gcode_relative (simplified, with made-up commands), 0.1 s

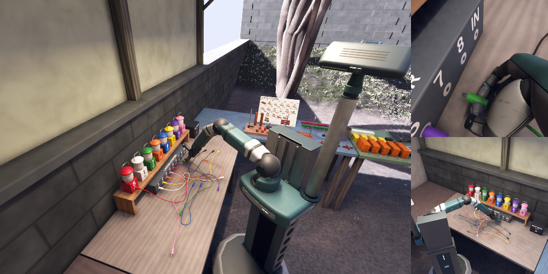R 161 -694 779, 59 -21 -78, -71 -59 -38, 2, tips 18 36 105, 19 59 107, 7 45 62. Base. Camera 709 447 1752, -47 -72 -51, -84 54 2

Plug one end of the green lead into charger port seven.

G91 G1 X2.2 Y-1.7 Z0.8 A-0.4 B0.0 C0.3 S0.5
